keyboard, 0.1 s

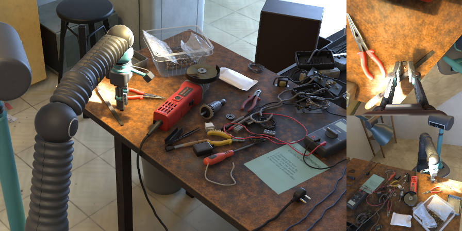R -137 1065 1506, 0 100 0, -29 0 -96, 17. Camera 1095, 1 59 80, 100 -2 0

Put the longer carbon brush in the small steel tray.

> f3
